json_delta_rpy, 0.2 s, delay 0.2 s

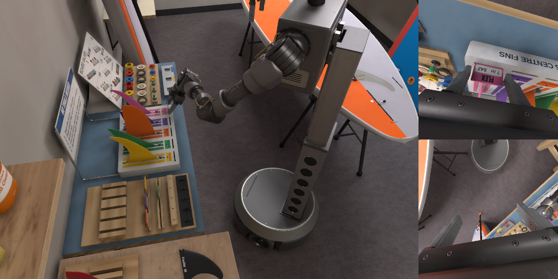R 302 -96 507, 0 0 -100, 0 100 0, 110. L 635 182 55, 45 34 -83, -60 80 -1, 66. Base. Camera -126 1166 1105, 32 -60 -73, -89 -46 -1

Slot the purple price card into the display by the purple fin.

{"left": {"position": {"x": -2.9, "y": -2.9, "z": 9.6}}}
